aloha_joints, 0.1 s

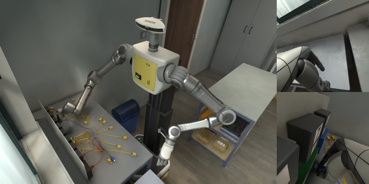R joints 26 40 -50 76 10 -82 140, 638 -446 53, 29 0 -96, -1 -100 0, 5, tips 16 36 135, 17 64 136, 7 49 68, -11 47 60. L joints -34 53 -30 132 -18 -57 92, 301 369 117, 9 -15 -98, -86 -50 0, 18, tips 15 -27 135, 16 -75 136, 7 -47 80, -11 -43 72. Torso joints 917. Base. Camera 845 702 1146, -55 -57 -61, -74 67 4
[-0.601, 0.926, -0.521, 2.298, -0.315, -0.995, 1.610, 0.17, 0.015, -0.027, 0.135, 0.016, -0.075, 0.136, 0.007, -0.047, 0.080, -0.011, -0.043, 0.072, 0.456, 0.693, -0.877, 1.330, 0.170, -1.437, 2.446, 0.05, 0.016, 0.036, 0.135, 0.017, 0.064, 0.136, 0.007, 0.049, 0.068, -0.011, 0.047, 0.060, 0.917, 0.000, 0.000, 0.000]

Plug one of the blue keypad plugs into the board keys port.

[-0.600, 0.926, -0.521, 2.297, -0.315, -0.995, 1.610, 0.17, 0.015, -0.027, 0.135, 0.016, -0.074, 0.136, 0.006, -0.047, 0.081, -0.011, -0.043, 0.072, 0.466, 0.684, -0.876, 1.310, 0.175, -1.437, 2.445, 0.00, 0.022, 0.053, 0.130, 0.020, 0.047, 0.130, 0.007, 0.049, 0.068, -0.011, 0.046, 0.060, 0.917, 0.000, 0.000, 0.000]
